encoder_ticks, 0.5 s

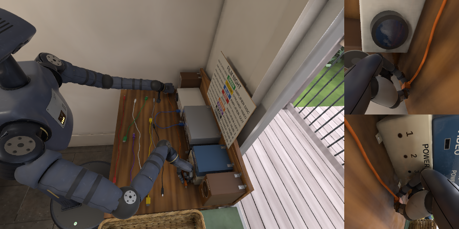R joints 62 32 -89 82 16 -89 59, 606 -290 15, -8 -63 -78, 98 -18 3, 0, tips 14 35 124, 18 57 126, 7 44 72, -10 40 64, -22 39 58. L joints 42 28 -37 61 0 -53 6, 712 394 16, 14 62 -77, -98 18 -3, 2, tips 14 -33 123, 20 -55 125, 7 -45 63, -10 -43 56, -22 -42 51. Torso joints 707. Base. Camera 375 -559 870, 26 63 -74, 95 -29 9
2750,2414,1036,2977,2231,1037,2715,0,14,35,124,18,57,126,7,44,72,-10,40,64,-22,39,58,2526,2363,1627,2744,2046,1449,2119,2,14,-33,123,20,-55,125,7,-45,63,-10,-43,56,-22,-42,51,707,0,0,2048

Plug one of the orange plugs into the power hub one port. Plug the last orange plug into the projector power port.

2752,2417,1037,2985,2237,1033,2712,1,18,62,113,22,29,112,7,44,67,-10,40,59,-21,40,54,2532,2371,1612,2750,2059,1442,2125,0,20,-57,114,21,-31,114,7,-45,64,-10,-43,56,-21,-41,52,707,0,0,2048
